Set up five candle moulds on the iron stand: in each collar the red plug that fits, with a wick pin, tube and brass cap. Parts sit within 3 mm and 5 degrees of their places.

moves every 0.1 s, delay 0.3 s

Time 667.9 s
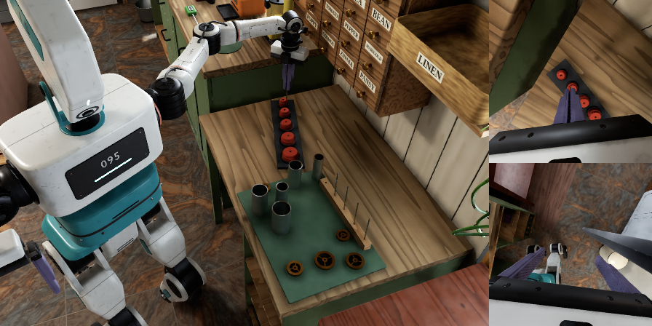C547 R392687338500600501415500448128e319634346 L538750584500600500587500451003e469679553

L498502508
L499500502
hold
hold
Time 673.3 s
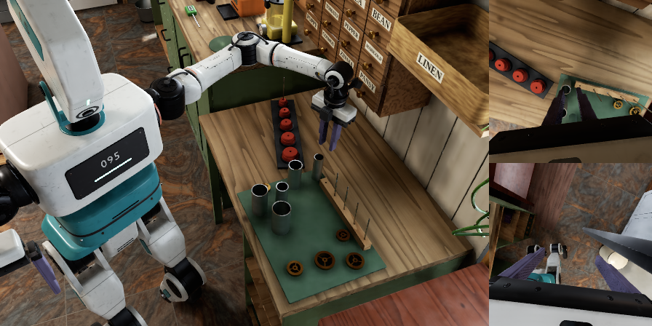C547 R392687338500600500415500447128e319634346 L563742492500600501568501426030e501678534

L507502478499502500500
L504502485500502500500
L502501492
hold
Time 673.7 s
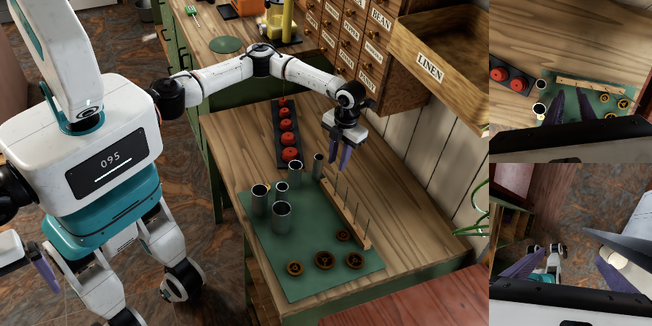C547 R392687338500600500415500447128e319634346 L567744474500600501563501422030e511680522

hold
L500509501
L500519501
L500530501
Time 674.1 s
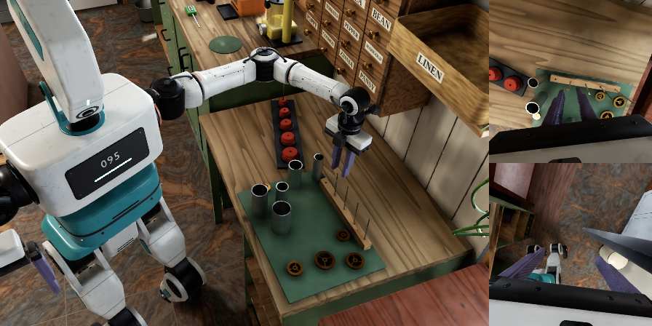C547 R392687338500600500415500447128e319634346 L568744469500600501562501421030e513681519

L501536501
L501536500
L500531500e501503498
L500523500e500501499
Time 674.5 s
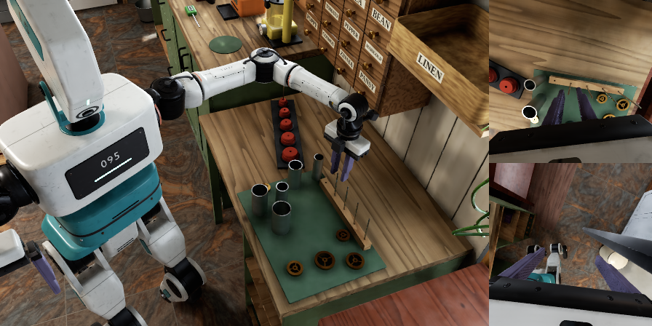C547 R392687338500600501415500448128e319634346 L568752470500600501562501421030e513682519

L500515500e501499499
L500508500
hold
L500500500
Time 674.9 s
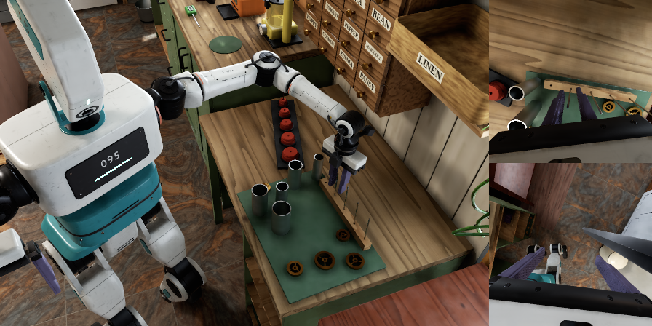C547 R392687338500600500415500447128e319634346 L569766470500600501562501421030e513684518

hold
L500500500500500500470
hold
hold
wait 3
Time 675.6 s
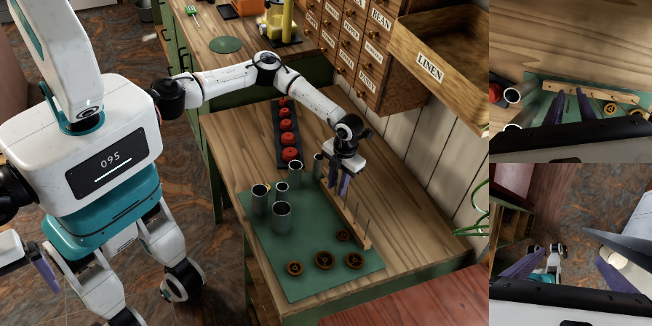C547 R392687338500600500415500448128e319634346 L569768470500600501562501421030e513684518

L500499501
L500492500
L500482500
L500473500
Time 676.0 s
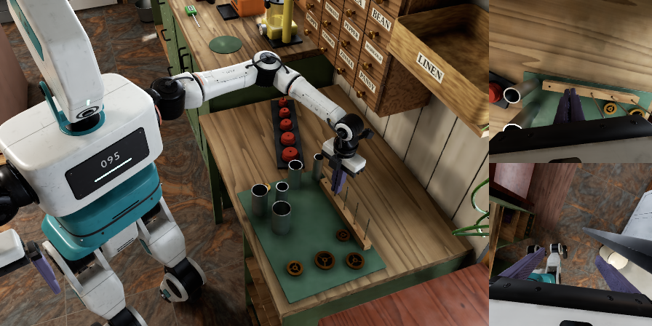C547 R392687338500600500415500448128e319634346 L569768470500600501562501421003e513684518

L500468500
L500472500
L500480500
L500490500
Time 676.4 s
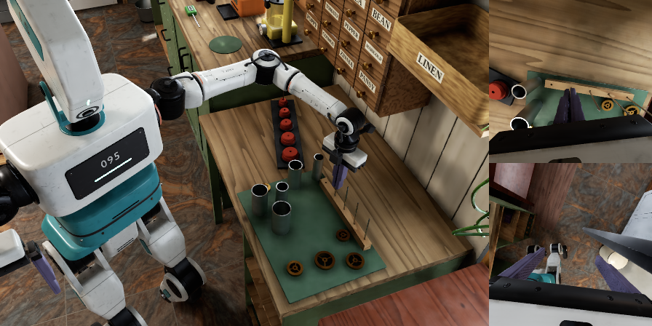C547 R392687338500600500415500448128e319634346 L569761470500600501562500421003e513682519

L500496500
hold
hold
L499492502
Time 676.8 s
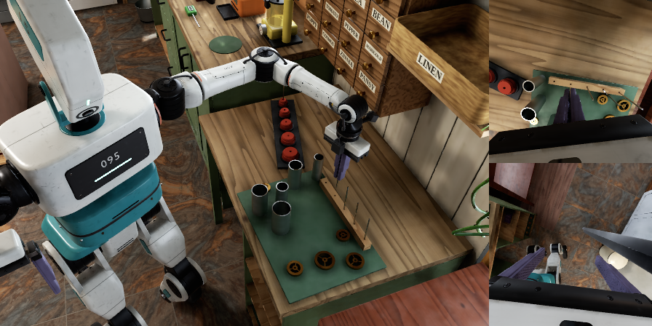C547 R392687338500600500415500448128e319634346 L569751470500600501562501421003e512681519

L498482505
L494476517500499500500
L490475529
L487481541500498500500
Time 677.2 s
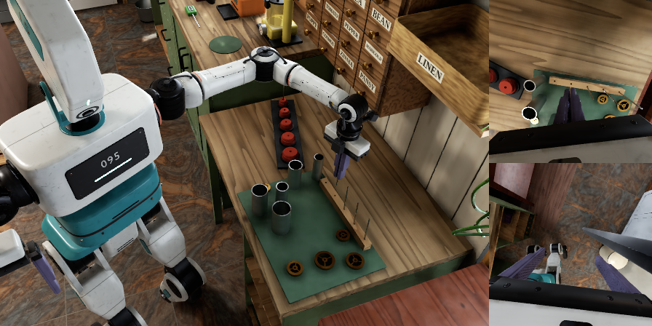C547 R392687338500600501415500448128e319634346 L568750470500600501562501421003e512681520

L485488547500497500500
L483495550
L483500551500498501500
L483503551500497501500
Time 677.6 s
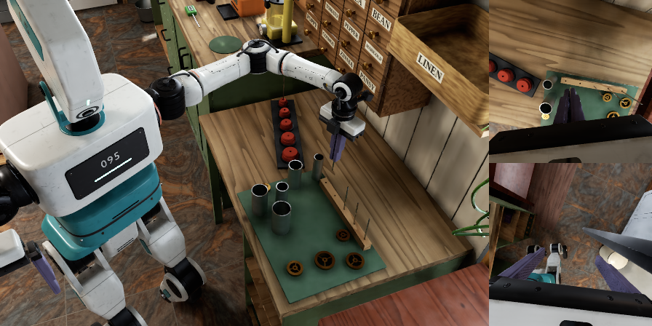C547 R392687338500600501415500448128e319634346 L565740482501600501563500422003e506679529

L484505551500497501500
L484507551500498500500
L483508551501498500500e470498517
L483508551501497500500e470501515
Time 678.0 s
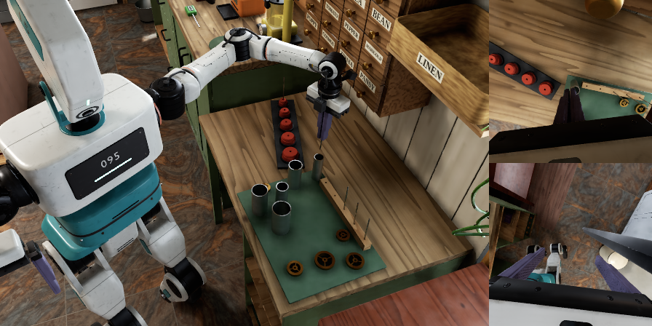C547 R392687338500600501415500448128e319634346 L558739504500600500566500425003e493676541

L484509550
L484510550500498500500
L484509551500497500500
L484509551501497500500e479502507
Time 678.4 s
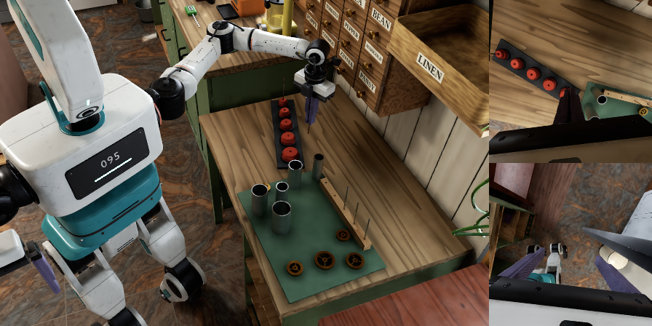C547 R392687338500600501415500448128e319634346 L551743527500600500569500427003e479675549

L483509550501498500500
L484509549500498500500
L485508548501497500500
L487507541e494505502
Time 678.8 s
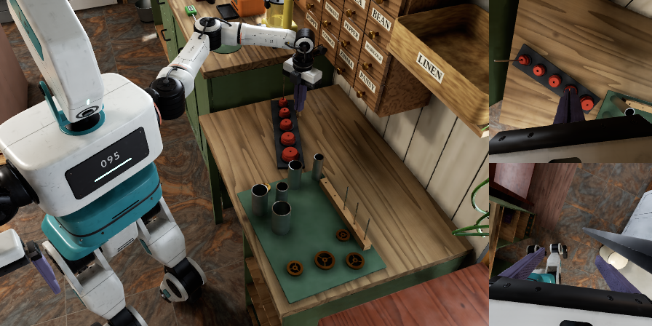C547 R392686338500600501415500447128e319634346 L544747549500600500571500430003e469675553

L489506533501498500500
L492505524
L495503516
L498501507
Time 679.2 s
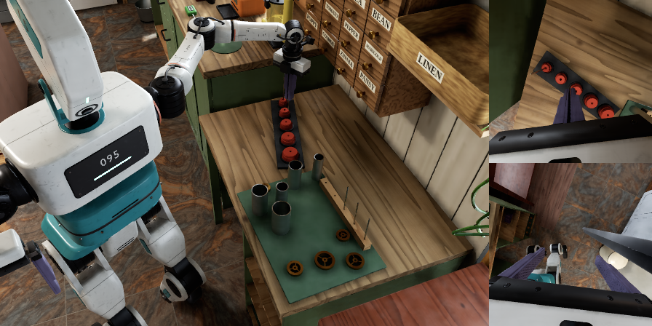C547 R392687338500600501415500447128e319634346 L538750569500600500573500432003e465676554

L499500502
hold
hold
L502501500
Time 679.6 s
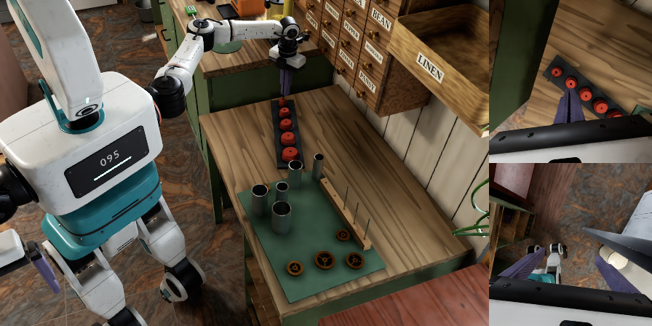C547 R392687338500600501415500447128e319634346 L536752577500600501574500433003e464676555

L504503500
L504509500
L502514500
L500514500
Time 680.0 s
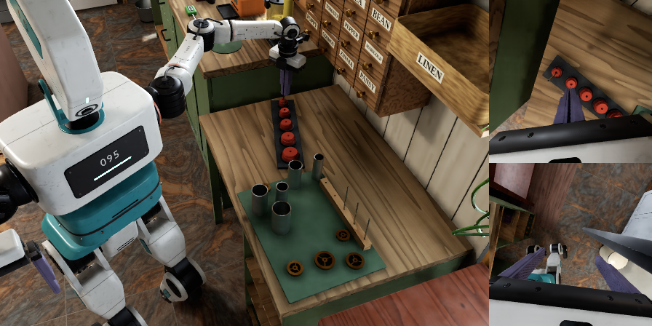C547 R392687338500600500415500447128e319634346 L536752577500600501574501433003e464676555

L500512500
L500512500
L500513500
L500513500
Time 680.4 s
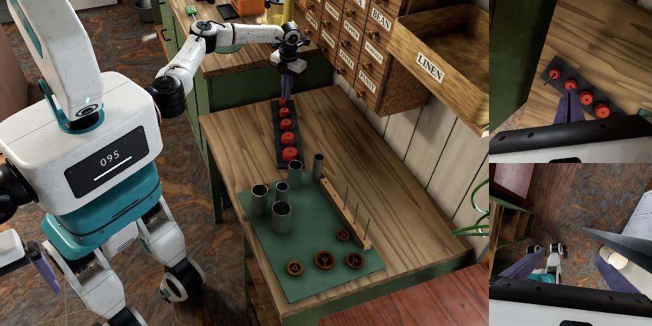C547 R392687338500600501415500447128e319634346 L537758577500600501574501433003e466678554

L500512500
L500507500
hold
hold
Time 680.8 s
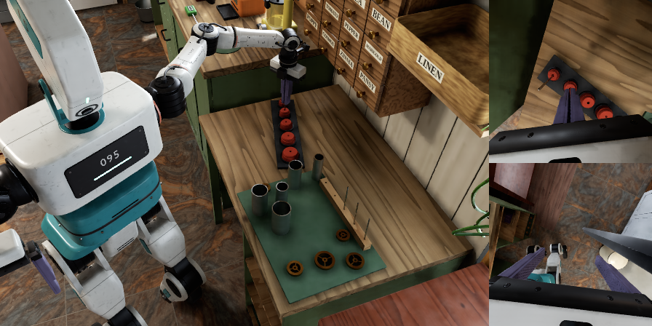C547 R392687338500600501415500447128e319634346 L537763577500600501574501433003e467680554

L500502500499500500527
hold
hold
hold
hold
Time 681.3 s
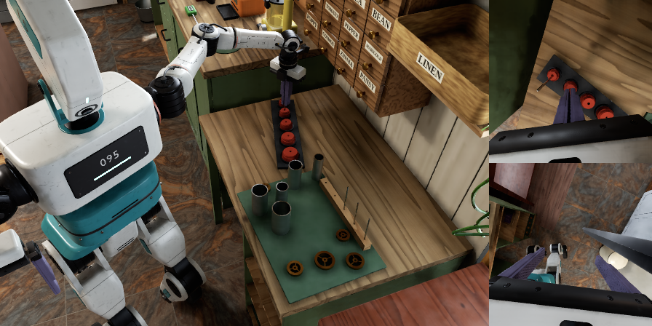C547 R392687338500600501415500447128e319634346 L537764577500600501574500433003e467680554

hold
hold
L500491500
L500480500e496496501
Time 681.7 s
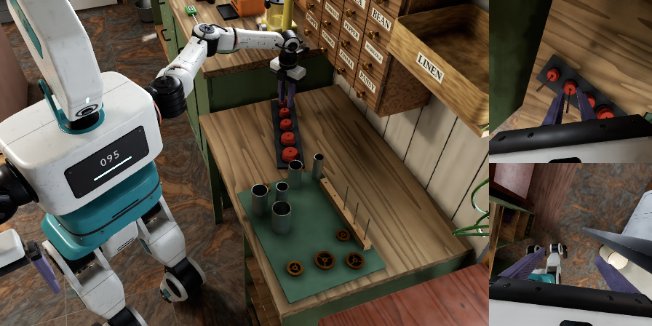C547 R392687338500600501415500448128e319634346 L537765577500600500574500433030e467680554

L499469500
L500461500
L500458500
L500460498
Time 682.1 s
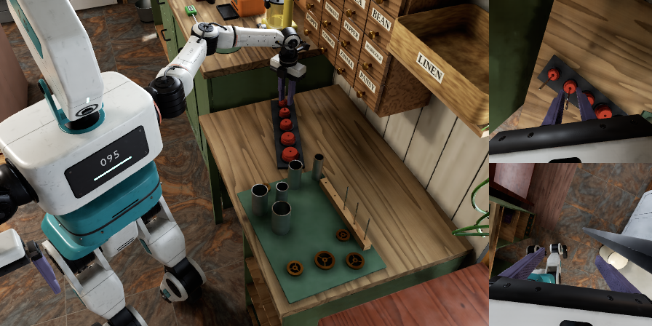C547 R392687338500600500415500447128e319633346 L537760577500600500574500433030e466679554

L503468491e499492499
L506477482500501500500
L510485469500502500500
L513490459500503501500
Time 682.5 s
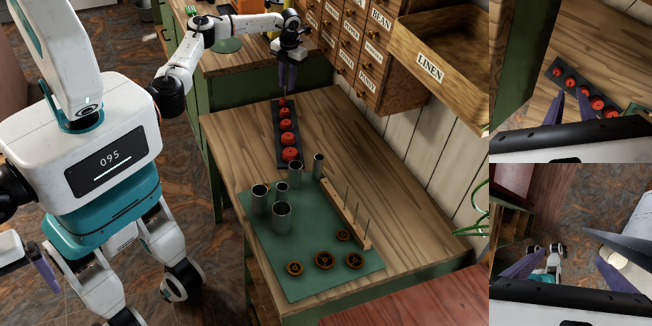C547 R392687338500600500415500448128e319633346 L537743577500600500574500433030e465673554

L515495453500503501500
L516498450500503500500e513501497
L517501450499503500500e515504496
L517502450499503500500e520503494
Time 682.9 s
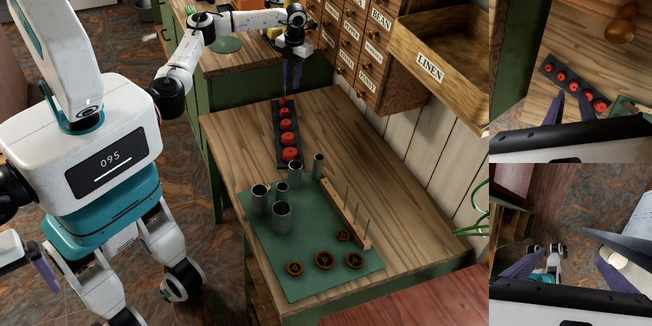C547 R392686338500600500415500448128e319634346 L541735564500600501572500431030e466670554

L516503450499503500500e521504493
L515504450499503500500
L516505451499503500500
L516505451500504500500
